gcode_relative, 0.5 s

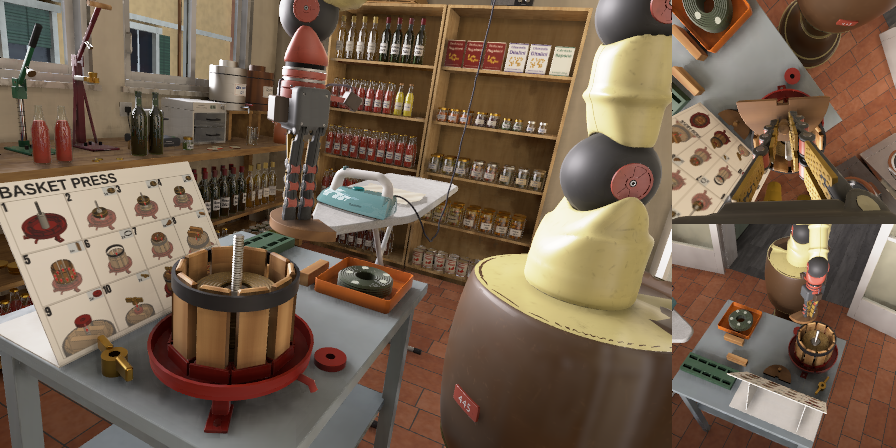R 459 -181 282, -1 -1 -100, -11 99 -1, 16. Base. Camera 644 467 460, -36 -89 -29, -93 34 11

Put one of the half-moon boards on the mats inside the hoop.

G91 G1 X109.8 Y52.7 Z5.3 A-0.1 B0.2 C29.5 S0.0
